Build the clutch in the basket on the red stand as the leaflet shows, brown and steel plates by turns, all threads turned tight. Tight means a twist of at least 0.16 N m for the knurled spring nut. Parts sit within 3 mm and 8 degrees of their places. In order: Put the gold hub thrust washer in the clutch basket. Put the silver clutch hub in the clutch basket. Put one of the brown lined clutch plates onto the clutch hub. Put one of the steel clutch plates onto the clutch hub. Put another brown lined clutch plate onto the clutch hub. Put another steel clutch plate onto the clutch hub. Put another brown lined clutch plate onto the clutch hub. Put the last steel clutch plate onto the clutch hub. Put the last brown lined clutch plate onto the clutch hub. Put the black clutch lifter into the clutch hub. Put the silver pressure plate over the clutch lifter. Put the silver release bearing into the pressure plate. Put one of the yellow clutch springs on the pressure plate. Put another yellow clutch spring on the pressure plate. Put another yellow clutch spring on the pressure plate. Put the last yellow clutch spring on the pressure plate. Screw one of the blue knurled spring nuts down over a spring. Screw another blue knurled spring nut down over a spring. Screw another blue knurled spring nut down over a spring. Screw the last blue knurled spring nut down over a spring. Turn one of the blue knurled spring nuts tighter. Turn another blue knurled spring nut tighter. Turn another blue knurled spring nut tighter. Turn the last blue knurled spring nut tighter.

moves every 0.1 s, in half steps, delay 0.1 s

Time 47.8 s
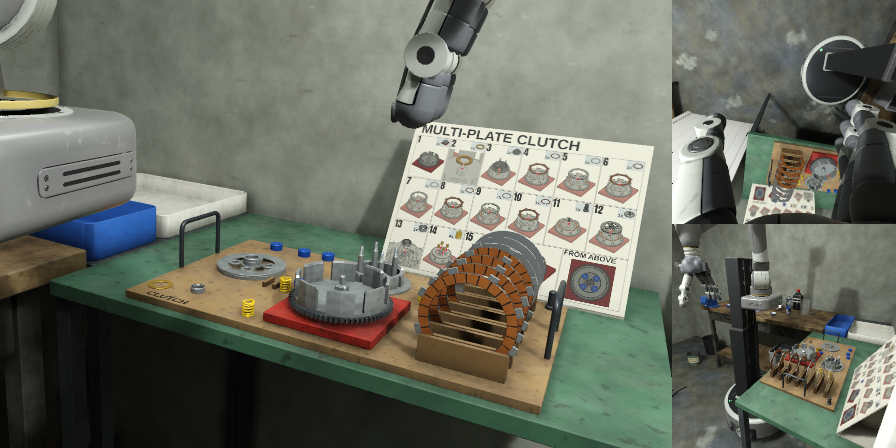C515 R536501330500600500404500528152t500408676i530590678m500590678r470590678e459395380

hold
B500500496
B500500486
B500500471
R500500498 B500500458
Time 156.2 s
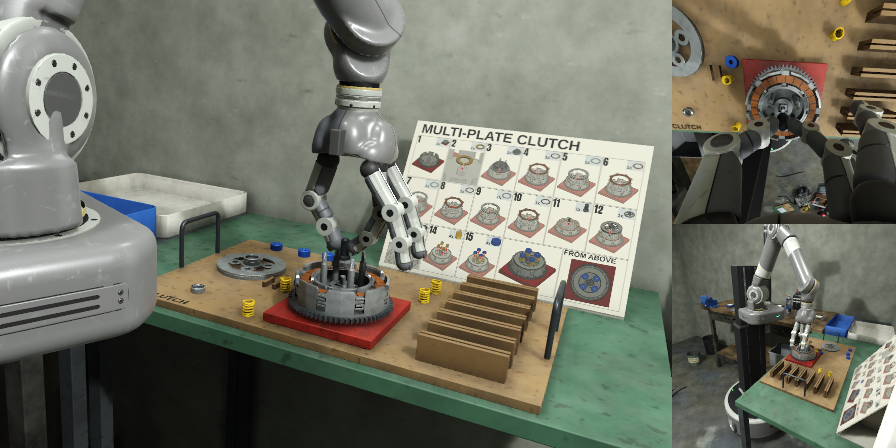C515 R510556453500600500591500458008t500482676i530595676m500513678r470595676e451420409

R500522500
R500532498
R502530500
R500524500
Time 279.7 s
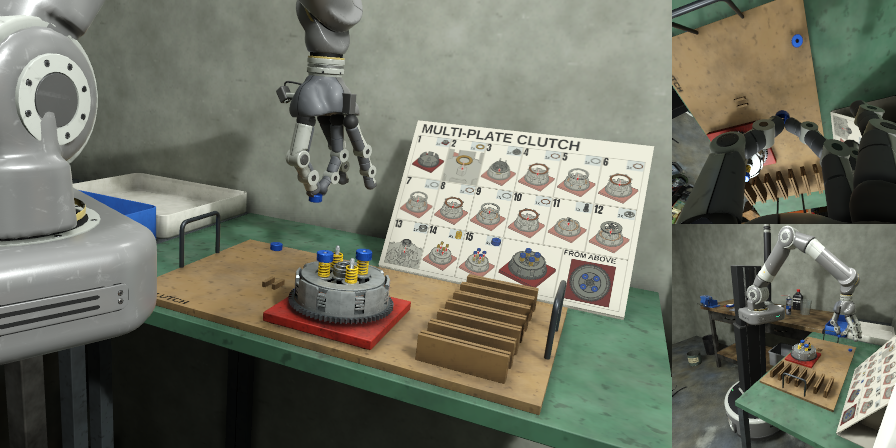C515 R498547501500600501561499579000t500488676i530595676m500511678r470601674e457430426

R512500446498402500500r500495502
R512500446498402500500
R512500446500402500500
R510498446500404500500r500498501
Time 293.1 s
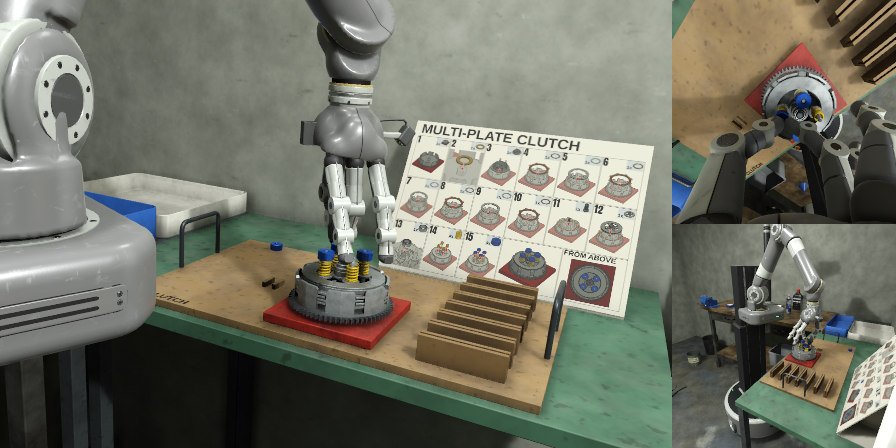C515 R507556460500600500514500401000t500488676i530595675m500510678r470608670e447422415

R498502502500608498500
R501502504500612500500
R500500502502594500500
R502500502502550498500
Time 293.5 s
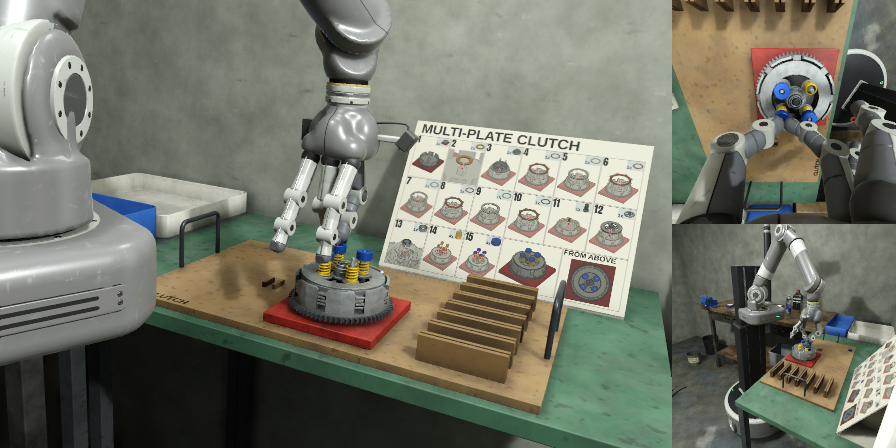C515 R506556460500600500445499417000t500488676i530595675m500510678r470608670e443424419

R502500500500514500500
hold
hold
Rt500508496i500501500m500486494r500501499
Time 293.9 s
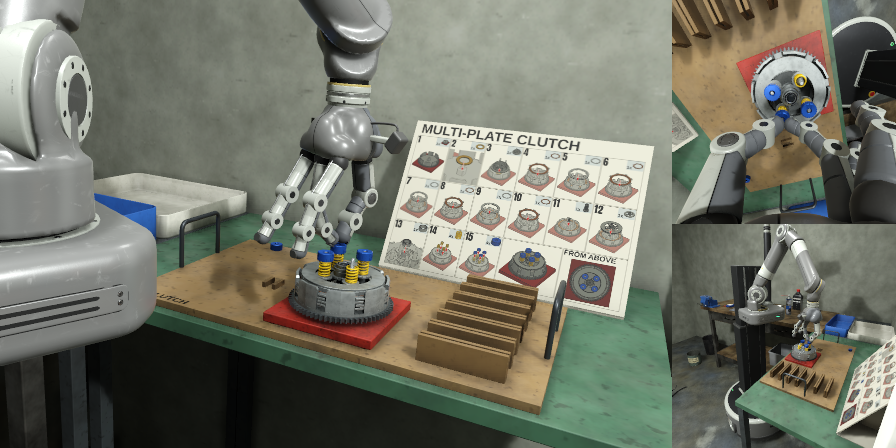C515 R506556460499600500427499431000t500488676i530595675m500510678r470608670e441424420

R502498500500492498500t500504497i500510495m500492496r500506495
R502498500500452498500t500499499i500519490m500499499r500508494
R504498499500410500500t500496500i500523486m500503500r500511491
R506498499500394500500i500519487m500503500r500513490
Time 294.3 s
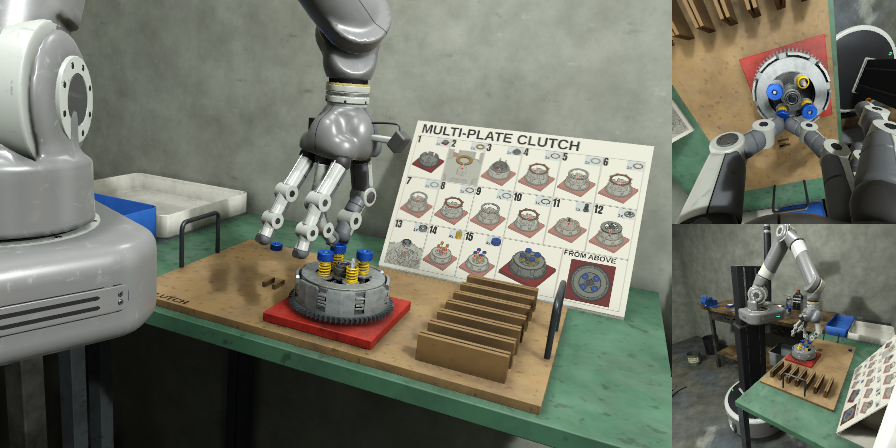C515 R506556460500600499439500421000t500488675i530604672m500511678r470612667e442424419

R504500499500392500500i500512490m500503500
R502500500500392500500m500501500
R504498499500394500500
R504500501500394500500
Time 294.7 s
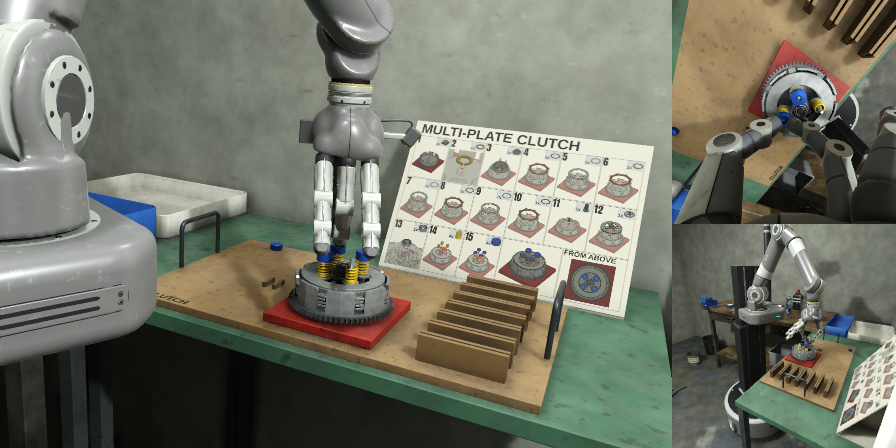C515 R507555460500600500526500403006t500485676i530623658m500514678r470624658e449422413

R502500502500392502500i500501499
R500500502500392502500
R500500502500394500500
R500500502500394500500
